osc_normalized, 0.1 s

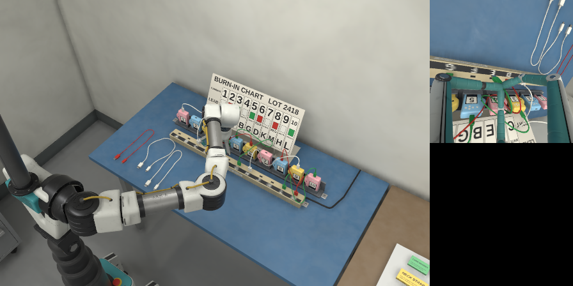R 685 -207 874, 5 33 -94, 26 90 34, 0, tips 0 -3 164, 7 3 167, -7 3 168. Base. Camera -272 -955 2300, 52 40 -75, 57 -82 -4

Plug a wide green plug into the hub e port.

[0.031, 0.006, -0.030, 0.080, -0.048, 0.075, 1.00, 0.000, 0.000, 0.000, 0.000, 0.000, 0.000, 0.000, 0.000, 0.000, 0.000, 0.000, 0.000]
